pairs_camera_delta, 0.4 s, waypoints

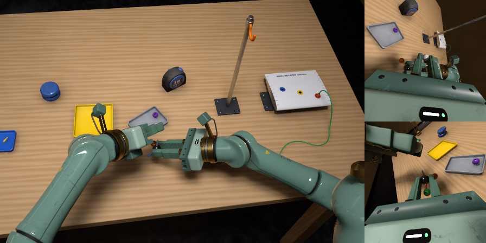R -60 71 1017, -95 2 31, 23 -62 75, 21. L -66 16 966, 62 -25 75, 73 -17 -66, 16. Camera 962, 6 -55 -83

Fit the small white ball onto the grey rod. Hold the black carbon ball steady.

R: position x=+0 y=+0 z=+0 grip=-21 | L: position x=+3 y=+13 z=+5 rotation rx=+17.2 ry=-2.3 rz=+5.5 grip=-15
